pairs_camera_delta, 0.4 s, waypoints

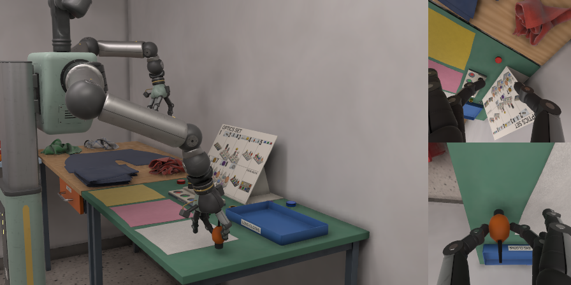R 12 263 1432, 26 89 38, -66 -13 74, 34, tips 0 -27 144, 23 81 144, 0 24 146, -23 81 144. L -227 -123 2268, 18 98 4, 57 -14 81, 51, tips 0 35 145, 23 -102 129, 0 -34 147, -23 -102 129. Base. Camera 566, 0 -99 -17

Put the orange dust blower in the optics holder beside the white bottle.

R: position x=-5 y=-35 z=+50 rotation rx=+0.0 ry=-5.4 rz=-0.9 grip=-15 thumb thumb_x=+0 thumb_y=+12 thumb_z=-4 index index_x=+0 index_y=-2 index_z=+1 middle middle_x=+0 middle_y=-18 middle_z=-6 ring ring_x=+0 ring_y=-4 ring_z=+2 | L: position x=+0 y=+0 z=+0 rotation rx=-0.1 ry=+0.0 rz=+0.0 grip=+1 thumb thumb_x=+0 thumb_y=+1 thumb_z=+0 index index_x=+0 index_y=+0 index_z=+0 middle middle_x=+0 middle_y=+0 middle_z=+0 | base forward=+0 left=+0 turn_left=+0.0
